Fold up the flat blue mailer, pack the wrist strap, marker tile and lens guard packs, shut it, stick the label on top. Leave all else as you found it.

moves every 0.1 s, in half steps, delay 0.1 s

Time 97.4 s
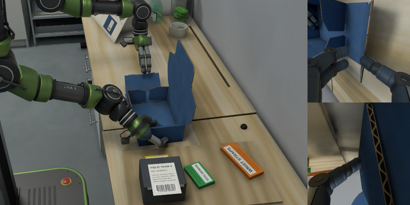C537 R513730499572564526470495595003t500497641i512517645m488517644e401649471 L494719587516569429485573567016t500510641i512477646m488477646e409646590

L507482461t500513505
L508480455t500515505
L505482469t500515505
L500484493t500516505
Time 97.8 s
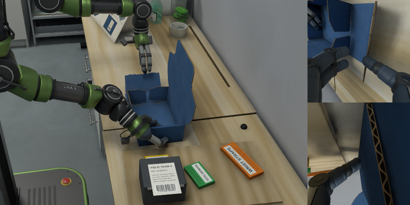C537 R513730499572564526470495595003t500497641i512517645m488517644e401649471 L495716584516569429485573567021t500515643i512477646m488477646e408647589

L493508522t500515504
L488536542t500513503
L487564548
L489580544t500502500
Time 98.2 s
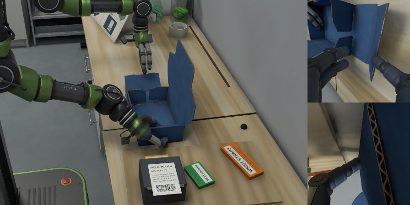C537 R513730499572564527470495595003t500497641i512517645m488517644e401649471 L495716585516569429485573567037t500531647i512477646m488477646e408647589

L496570525t500494498
L500550500t500492498
L507516478t500493498
L508488463t500496499
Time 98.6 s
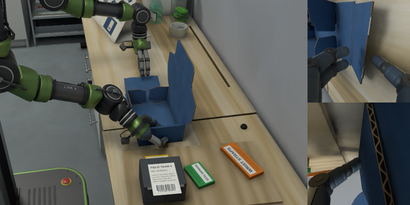C537 R513730499572564526470495595003t500497641i512517645m488517644e401649471 L493726590516568428485574566034t500528646i512477646m488477646e411645592

L509460457503500500500
L509442457506500501500
L513422452506500501500
L514410444506500501500t500499500
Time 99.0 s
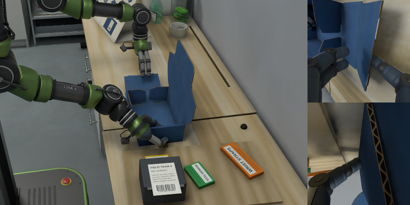C537 R513730499572564527470495595003t500497641i512517645m488517644e401649471 L495722585516569429485573567031t500525646i512477646m488477646e409646590

L519404426507500503500
L522406409507500503500
L526420391508500501500t500498500
L528440380507500503500
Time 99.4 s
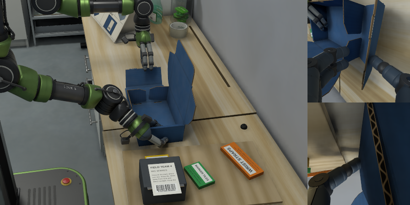C537 R513730499572564527469495595003t500497641i512517645m488517644e401649471 L497709575515572432484570570031t500525646i512477646m488477646e407647586

L528462377507500503500
L526484384507500503500t500498499
L523502401506502501500t500498499
L518516421506502501500
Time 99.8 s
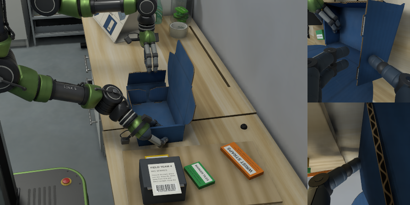C537 R513730499572564527470495595003t500497641i512517645m488517644e401649471 L501701557515575435483566573030t500524646i512477646m488477646e410646582

L513524439508500501500
L513526452510500503500
L509522467t500501501
Lt500501501
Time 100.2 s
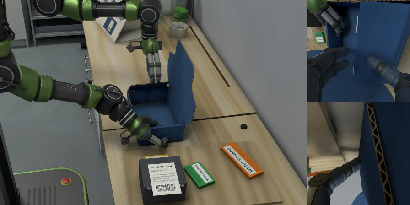C537 R513730499572564527470495595003t500497641i512517645m488517644e401649471 L503704547514577438483563576028t500522645i512477646m488477646e413645579

Lt500501501
hold
L502504496t500501500
hold
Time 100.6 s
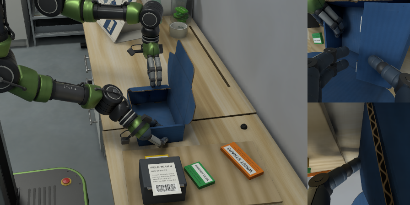C537 R513730499572564527470495595003t500497641i512517645m488517644e401649471 L503705545513579440483562577030t500524646i512477646m488477646e415645578

hold
hold
L494486533496500498500t500503500i500498500m500498500
L486472571493500497500t500509500i500493500m500493500
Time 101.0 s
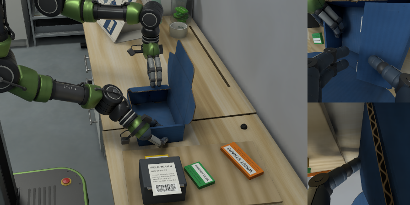C537 R513730499572564527470495595003t500497641i512517645m488517644e401649471 L504705544513579440483562577030t500524645i512477646m488477646e415645578

L475468618489500498500t500510500
L468474650489500498500t500509500
L462494671489500498500t500506500
L460516680492500499500t500501500
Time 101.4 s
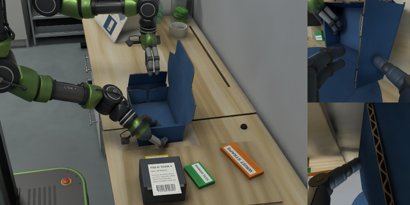C537 R513730499572564527470495595003t500497641i512517645m488517644e401649471 L501701558514576436484565574045t500533645i512471646m488471646e410646582

L462546669492500499500t500497500
L466572646
L477592602494500499500t500497500
L488598552494500499500
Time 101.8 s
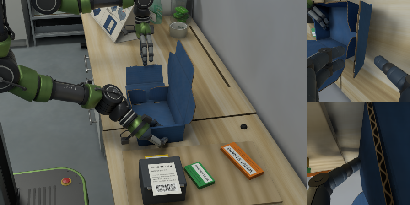C537 R513730499572564527470495595003t500497641i512517645m488517644e401649471 L495705584515572432484569571046t500533645i512470646m488470646e407647588

L503582490494500499500
L515554441496500498500
L523516398
L529488374
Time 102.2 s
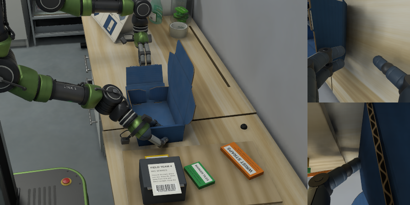C537 R513730499572564526470495595003t500497641i512517645m488517644e401649471 L494718587515570430485572568044t500532645i512470646m488470646e409646590

L530476366505498497500
L530478369510498493500
L526488384518498487500
L524500402525498480500
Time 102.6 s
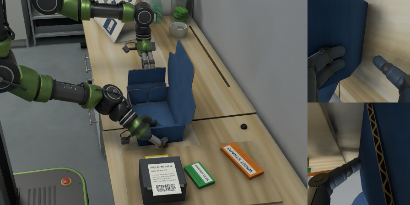C537 R513730499572564527470495595003t500497641i512517645m488517644e401649471 L498716569516571431486571569044t500531645i512470646m488470646e408647585

L519510423532498473500i500499501
L516516442536496465500
L512524458541494457500i500495502
L508528473544490452500
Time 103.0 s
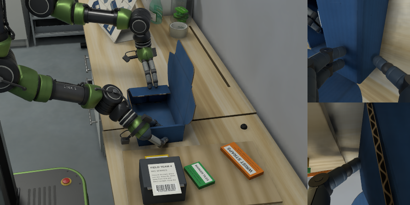C537 R513730499572564527470495595003t500497641i512517645m488517644e401649471 L502717556526577442493561579044t500531645i512471646m488470646e404648581

L503530480549486451500i500499501
L501530487553482450500
L500530493551478452500i500502500
L498530501549478451500t500497500i500504499m500502500
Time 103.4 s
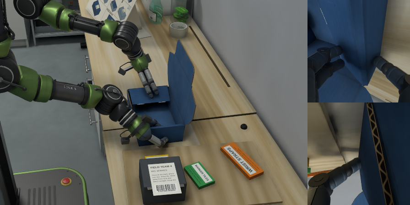C537 R513730499572564527470495595003t500497641i512517645m488517644e401649471 L503721553548580464500541591046t500532645i512467647m488470646e396649580

L497528510542478456500t500494499i500506499m500504500
L497526517536480460500
L498518514524486471500t500495499i500506499m500504500
Lt500496499i500506499m500504499
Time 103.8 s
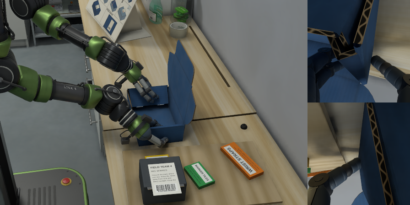C537 R513730499572564527470495595003t500497641i512517645m488517644e401649471 L503724554569572489496519598039t500527645i512469647m488473646e394649579

Lt500505501i500501500m500496500
hold
L502502503m500495501
hold
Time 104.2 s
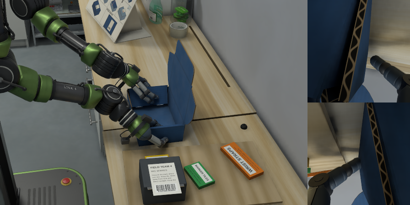C537 R513730499572564527470495595003t500497641i512517645m488517644e401649471 L503725555574567495494514599041t500529645i512469647m488472646e395649578

Lt500496500i500501500m500503500
L500506493504496499500t500488500i500501500m500512500
L500508486506494498500
L498512487510490498500t500499500m500501500
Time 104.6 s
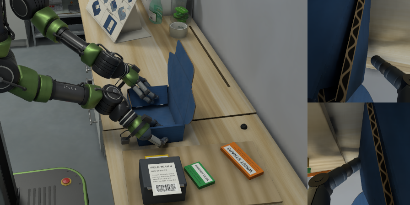C537 R513730499572564527470495595003t500497641i512517645m488517644e401649471 L503726555575567495493514599038t500526645i512468647m488474646e395649578

L495516496510490498500t500498498i500507499m500500499
L493518505512488496500t500486493i500515496m500508496
L494518509512490496500t500475488i500522494m500518493
L496512508508492497500t500478489i500519494
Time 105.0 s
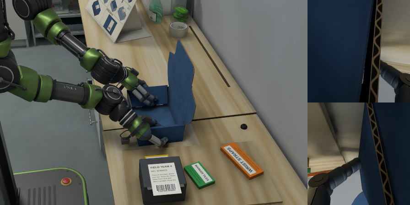C537 R513730499572564527470495595003t500497641i512517645m488517644e401649471 L502727554576565503488509599026t500520644i512473646m488480645e398648575

Lt500480491i500515496m500516494
Lt500483493i500511497m500512496
Lt500484494m500513496
Li500510497
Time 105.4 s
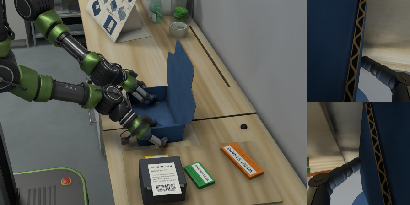C537 R513730499572564527469495595003t500497641i512517645m488517644e400649471 L501729556576564508485506599004t500510640i512488642m488489643e399648574

Lt500483493i500511496m500514495
R497520500t500515492i500484495m500486496
R497510500t500505498i500494499m500495499 L503504498500500500500t500481492i500512495m500515494
R497500500t500499500i500501500m500501500 L503504498t500481491i500513494m500516493
R496498505t500498500i500502500m500502500 L502504499501498502500
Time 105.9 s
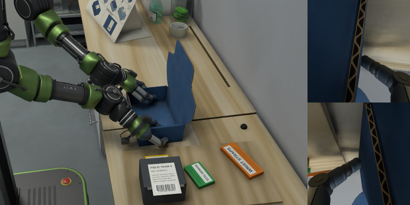C537 R513730499572564527469495595004t500497642i512518646m488518645e401649471 L501728556577564508485505599003t500509642i512489643m488489644e399648574

R495498511t500497500i500503500m500503500
R494492512t500497500i500504500m500504500 L502502499501498502500
R497484510500500503500t500485502i500506500m500506501
R501458504501498522500t500482502i500503500m500504501 L502500499
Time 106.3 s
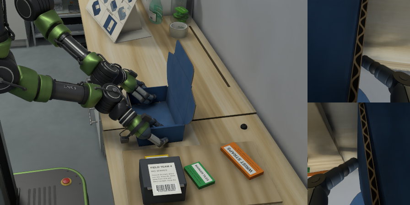C537 R513729500572565526469496595014t500491642i512522646m488522645e400649470 L501728556576564510484504599003t500509642i512489643m488489644e399648574

R506430501501496543500t500483502i500500501m500501501 L502498499t500483491i500515493
R508404497503492567500t500493502m500498501
R508390497504490583500t500500501 L500496500
R501396529515494580500m500499500 L500496500t500486494i500513494m500514494
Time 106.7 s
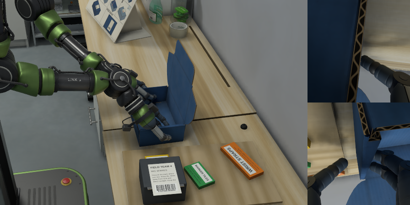C537 R514720499556578527471489595032t500474645i512523647m488523646e399649471 L501728556576564510484504599003t500509642i512489643m488489644e400648574

R494416575526508568500 L500494500t500491497i500509496m500510496
R489436616534524552500
R486452640536536541500 Lt500489496i500511495m500511496
R485462645536546533500 Lm500512496
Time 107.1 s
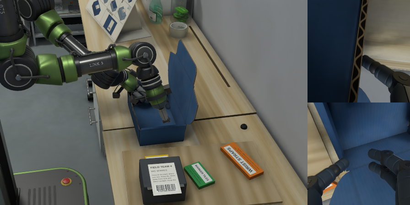C537 R513708509528589536482468593030t500476645i512523647m488523646e411649475 L502728556576564510484504599004t500510643i512489643m488489644e399648574

R483474646534552530500
R482486648528558526500
R479496647526564523500 Lt500488496i500512495m500513495
R476504649523568523500 L497502500
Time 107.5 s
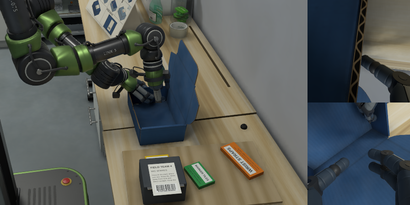C537 R511704532526586544513452587030t500476645i512523647m488523646e421649481 L502728556576564510484504599004t500510643i512489643m488489645e399648574

R472512652522570521500 L497506500
R475520630518558519500 L497510500i500514493m500514494
R479530595512540514500 L498512501t500486494i500515492m500515493
R486530556507524507500 L498512501t500483492i500517491m500517492
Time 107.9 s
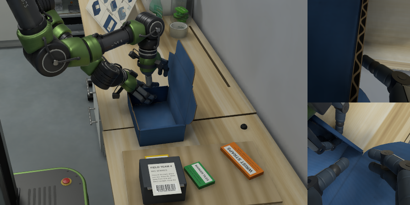C537 R507705553532584543545446571030t500476645i512523647m488523646e428647488 L502728556576564510484504599004t500510644i512489644m488489645e400648574

Lt500481491i500519490m500519491
R497510510501504502500 Lt500480490i500520490m500520491
hold
hold
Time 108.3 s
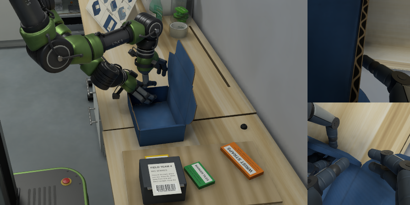C537 R506709558533584543551446567030t500476645i512523647m488523646e430646491 L502728556576564510484505599003t500509644i512489643m488490645e400648573

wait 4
R497498500
Lt500481491i500520489
hold
hold
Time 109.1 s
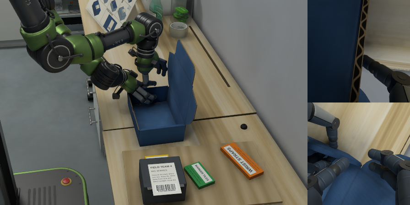C537 R506709558533584543551446567030t500476645i512523647m488523646e430646492 L502728556576564510484505599003t500509644i512489643m488490645e400648573

R499500498
R499506498 L498512501
R498514497 L498514501
R498526497 L498516501
R497536495 L498518501t500477486i500515494m500519491
R497544495
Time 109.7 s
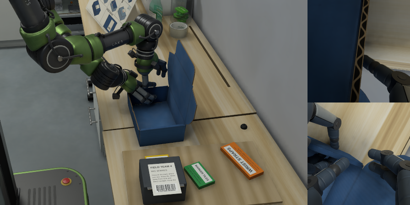C537 R506710558533584543551446567030t500476645i512523647m488523646e430646492 L502728556577564510484505599003t500509644i512489643m488490645e400648573

R497550495t500497501
R500546497t500492503
R503536498503500500500t500486506
R506530498t500481508
